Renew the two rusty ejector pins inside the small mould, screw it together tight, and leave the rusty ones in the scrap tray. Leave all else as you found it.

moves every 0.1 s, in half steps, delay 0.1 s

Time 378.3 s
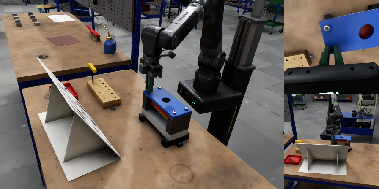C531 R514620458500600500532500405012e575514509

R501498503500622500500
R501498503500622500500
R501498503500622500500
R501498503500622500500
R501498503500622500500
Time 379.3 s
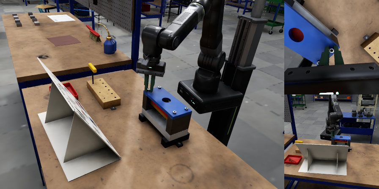C531 R514620458500600500406500534012e575514509

R501498503498622499500
R501498503498622499500
R501498503500622500500
R501498503500624500500
R501498503500624500500
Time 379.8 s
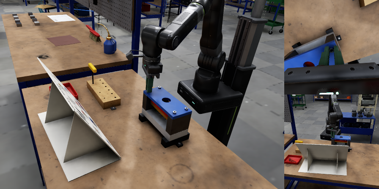C531 R514620458500600500489500599012e575514509

R501498503500622500500
R501498503500622500500
R501498503500622500500
R501498503500622500500
R501498503500622500500
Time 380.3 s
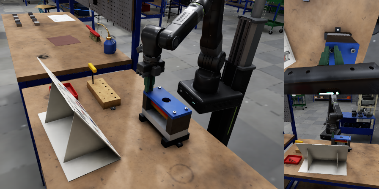C531 R514620458500600500585500552012e575514509

R501498503500622500500
R501498503500614500510
R501498503500572500507
R501498503500528500500
hold
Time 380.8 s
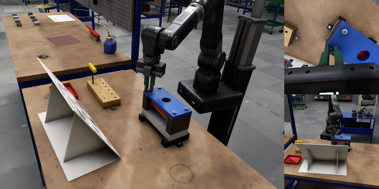C531 R514620458500600500591500459012e575514509

hold
hold
hold
hold
R502498501500450500500
R502498501500400500500
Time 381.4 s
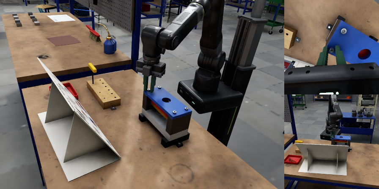C531 R514620458500600500595500469019e575514509

R501498503500378500500
R501498503500378500500
R501498503500378500500
R502498501498378499500
R501498503498378499500
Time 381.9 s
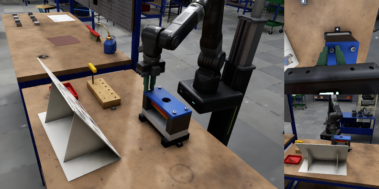C531 R514620458500600500570500572019e575514509

R501498503500378500500
R501500503500378500500
R502500501500378500500
R501498503500378500500
R501498503500378500500
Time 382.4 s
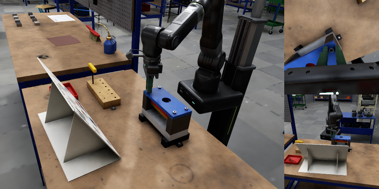C531 R514620458500600500466500594019e575514509

R501498503500378500500
R502498501500378500500
R502498501500378500500
R501498503500378500500
R501498503500378500500
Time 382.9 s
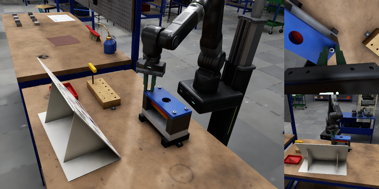C531 R514620458500600500402500521019e575514509

R501498503500378500500
R502498501498378499500
R502500501498378499500
R501500503499378502500
R501498503499376502500
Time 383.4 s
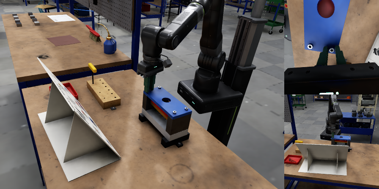C531 R514620458500600500448500415019e575514509

R501498503500376500500
R501498503500378500500
R501498503500378500500
R502498501500386500489
R502500501500428500500
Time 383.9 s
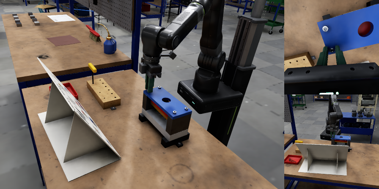C531 R514620458500600500553500415019e575514509

hold
R501498503500496500500
R501498503500508500500
R501498503500550500500
R501498503499596502500
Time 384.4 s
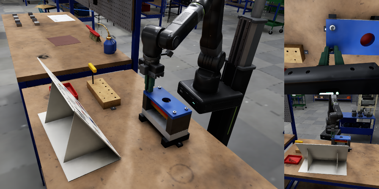C531 R514620458500600501558500418012e575514509

R501498503499618502500
R501498503500622500500
R501498503500622500500
R501498503500622500500
R501498503500622500500
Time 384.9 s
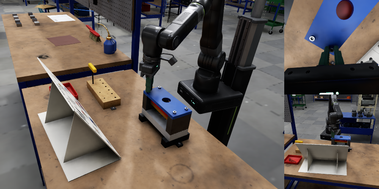C531 R514620458500600500456500410012e575514509

R501498503500622500500
R501498503500622500500
R501498503500622500500
R501498503500622500500
R501498503500622500500
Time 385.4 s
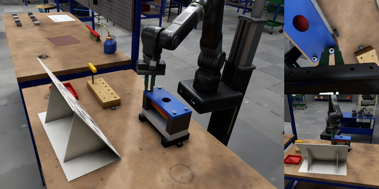C531 R514620458500600500400500501012e575514509

R501498503500622500500
R501498503500622500500
R501498503500622500500
R501498503500622500500
R503498504500622500500
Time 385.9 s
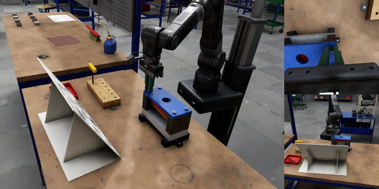C531 R514620458500600500457500590012e575514509

R503498504500622500500
R503498504500622500500
R501498503500622500500
R501498503500622500500
R501498503500622500500
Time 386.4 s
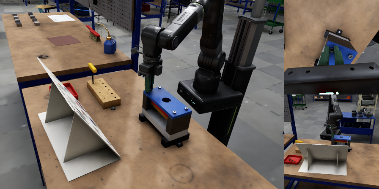C531 R514620458500600500563500578012e575514509

R501498503500622500500
R501498503500622500500
R501498503500622500500
R501498503500614500510
R501498503500574500507
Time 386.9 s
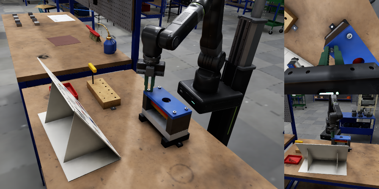C531 R514620458500600500597500478012e575514509

R501498503500528500500
hold
hold
hold
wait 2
R502480501500486500500
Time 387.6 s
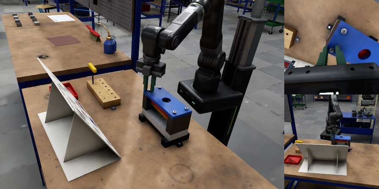C531 R514620458500600500590500457019e575514509

R498460504500472500540
R490450511500462500540
R478454522500456500540
R457472537500446500540
R438492552500438500540
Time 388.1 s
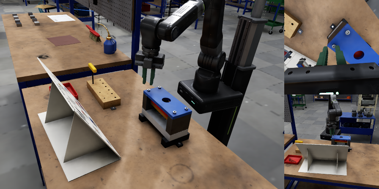C531 R511611461500600500599500486039e576513513

R423506565500426500540
R412508575500414500540
R405510578500410500522
R405510578500410500500
R407510579499408502500
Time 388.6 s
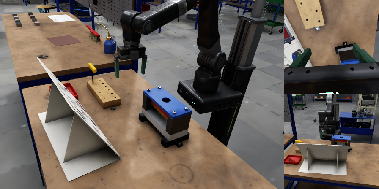C531 R488612479501600500583500556110e563516516

R407508579499408502500
R407508579501410503500
R407510579502410501500
R407510579502408501500
R406510576499410502500
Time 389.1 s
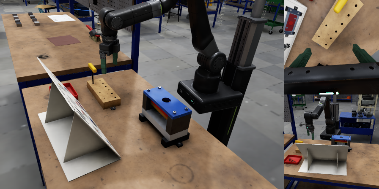C531 R466615497501600500522500598110e549522519

R416508570499418502500
R430508561501430503500
R449504544502448501500
R469502527502466501500
R485500513502484501500
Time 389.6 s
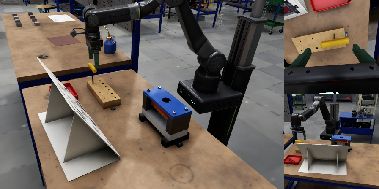C531 R445617515501600500455501590110e534532523

hold
R503498499499500502500
hold
R503498499500500500500
hold
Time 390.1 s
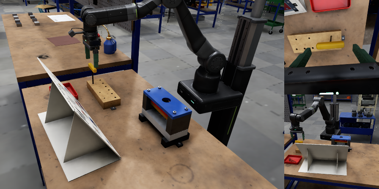C531 R443618516500600500449500586110e532533524

hold
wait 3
R505500498
hold
R503498499
hold
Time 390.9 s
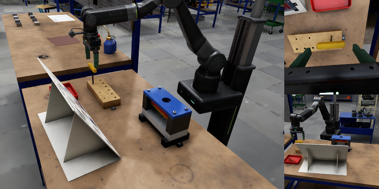C531 R443618516500600500449500586110e532533524

hold
R502514501
R502530501500498500500
R502542501
R503542499
R503534499
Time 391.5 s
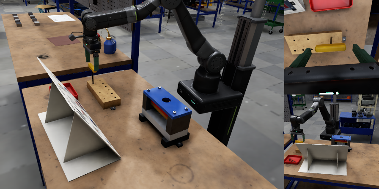C531 R443625516500600500448500586110e530535523

R500522500
R502510501
hold
hold
R503498499500500500460
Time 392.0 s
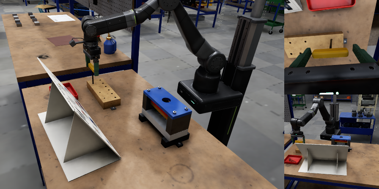C531 R443629516500600500448500586110e529536523

hold
hold
hold
hold
hold
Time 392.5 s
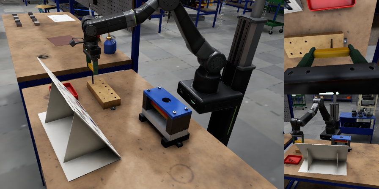C531 R443629516500600500448500586084e529536523

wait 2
R502482501
R502464501
R502442501
R502430501
R503436499
R503454499
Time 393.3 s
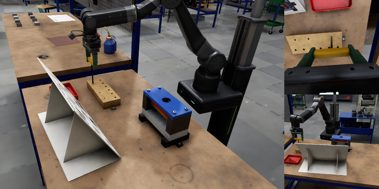C531 R443616516500600500448500586084e532533524

R503476499
R502490501
hold
hold
R517492488499490502500
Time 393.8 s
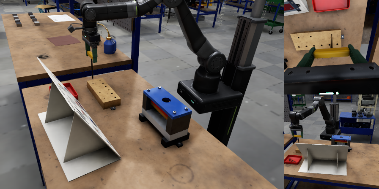C531 R443612516501600500448500586084e533532524

R535484475499476502500
R557472457500462500500
R573464442500450500500
R586458431500442500500
R592456427500438500500
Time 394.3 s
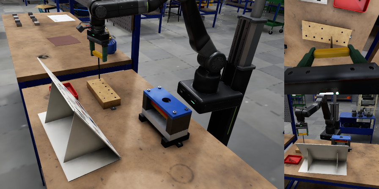C531 R456606506500600500424500565084e542526522

R595456426500434500500
R595456426501434498500
R595456426501434498500
R595458426500436500500
R595456426498436499500
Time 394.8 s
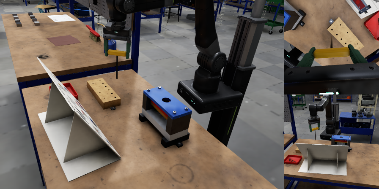C531 R480595486500600501401500510084e562516519

R595456426499434497500
R592456427501434498500
R591458429500436500500
R583462436498444499500
R571472446498452499500
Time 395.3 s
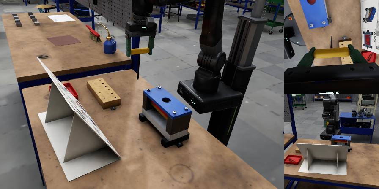C531 R504584466499600501412500452084e578511519

R551496460498462499500
R535518475500470500500
R517530488500476500500
R506530496498482499500
R502520501498490499500
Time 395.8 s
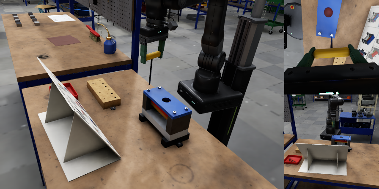C531 R515587458500600500431500428084e583510518

hold
hold
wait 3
R500500504
hold
hold
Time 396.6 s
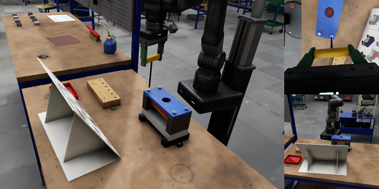C531 R515589458500600500432500426084e582510518

R499498502
hold
hold
R501506503
R501516503
R501520503
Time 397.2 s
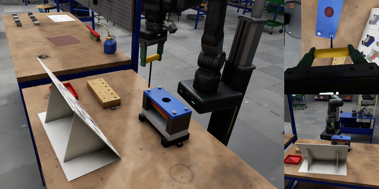C531 R514590458500600500432500426084e582510518

R502516501500506500500
R502508501500536500500
R501508503500568500500
R501508503501586498500
R501508503501590498500
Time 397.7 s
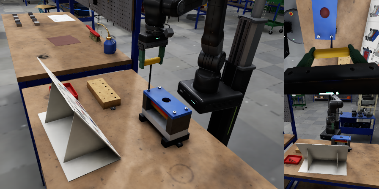C531 R514592458500600499412499452084e582510517

R502508501501590498500
R502508501500590500500
R502508501500590500500
R501508503501590498500
R499508502501590498500
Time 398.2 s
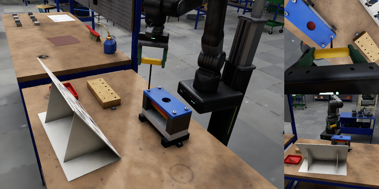C531 R515592458500600500405500532084e582510517

R502508501501590498500
R502508501500590500500
R502508501500590500500
R500508500501590498500
R500508500501590498500
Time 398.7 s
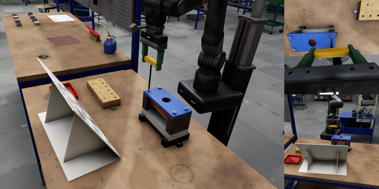C531 R515592458500600500451500587084e582510517

R501508503500590500500
R501502503500584500500
R501502503500554500500
hold
hold
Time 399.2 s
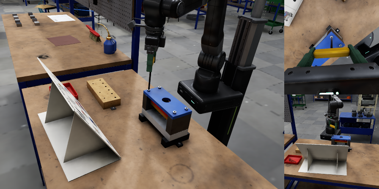C531 R514592458500600500519500598084e582510517

hold
R501502503500532500500
R501502503500560500500
R501502503500574500500
R501502503500576500500
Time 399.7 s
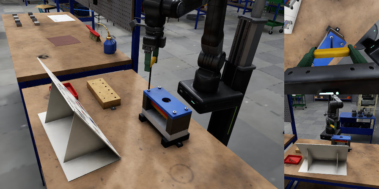C531 R514592458500600500545500589084e582510517

R501502503500576500500
R501502503500576500500
R501502503500578500500
R501502503500580500500
R501502503500580500500
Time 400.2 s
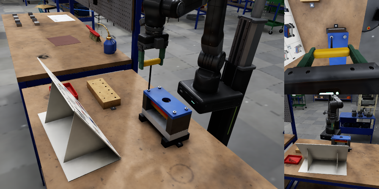C531 R514592458500600500590500544084e582510517

R499502502500576500500
R499502502500552500500
hold
hold
hold
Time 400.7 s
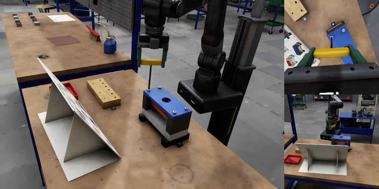C531 R514592458500600500600500509084e581510517

R501502503500498500500
R501500503500484500500
R501486503500472500500
R503472499500462500500
R512470493500438500500
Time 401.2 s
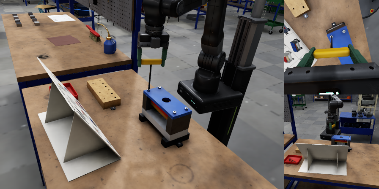C531 R514591458500600500597500522084e582510517

R524480483500412500500
R530490475500396500500
R535496470500388500500
R537498471500386500500
R537498471500386500500
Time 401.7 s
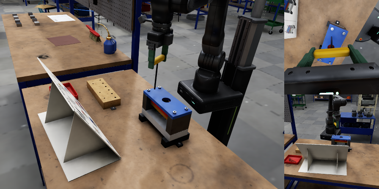C531 R522588451500600500536500593084e585510516

R537498471498386499500
R537500471498384499500
R537498471500384500500
R537498471500384500500
R535498470500386500500
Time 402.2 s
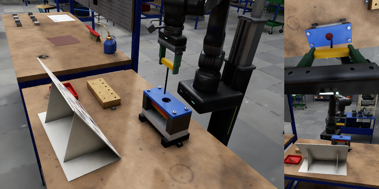C531 R531587443500600500445500583084e587510515

R535498470500386500500
R537498471500384500500
R537500471498384499500
R537500471498386499500
R535498470500386500500
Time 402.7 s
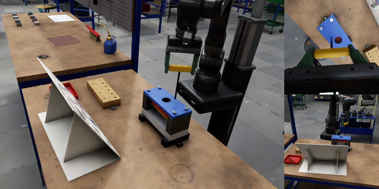C531 R540588435500600500400500492084e589511512

R535498470500384500500
R534498472500386500500
R529502478498400499500
R523504485498420499500
R512504493498454499500
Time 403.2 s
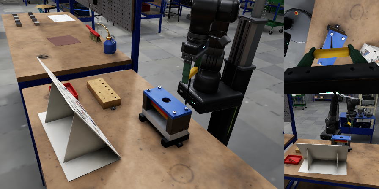C531 R548588427500600500451500413084e591512508

hold
R499498502499498502500
hold
R501498503500500500500
R501500503
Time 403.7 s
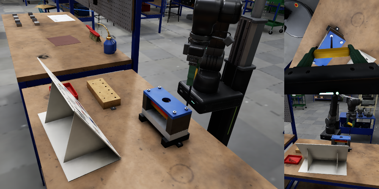C531 R549588426500600500464500407084e591512507

R500508504
R498514504
R498518504
R501518503500506500500
R501510503500536500500
